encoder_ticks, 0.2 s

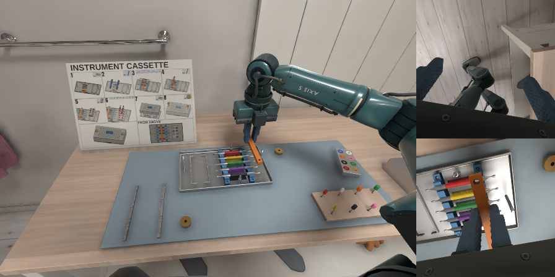R joints 75 56 -70 96 -98 98 51, 480 -305 934, 0 0 -100, -23 -97 0, 13. L joints 114 101 -102 127 -87 102 -101, 287 423 982, 0 1 -100, 79 -62 0, 110. Torso joints 374. Base. Camera 109 -30 1311, 71 -27 -65, -35 -94 0
2896,2683,1248,3143,934,3159,2634,13,3346,3196,882,3495,1054,3204,897,110,374,0,0,2048

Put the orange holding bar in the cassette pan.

2878,2621,1232,3122,905,3137,2681,0,3346,3196,882,3496,1054,3204,897,110,374,0,0,2048
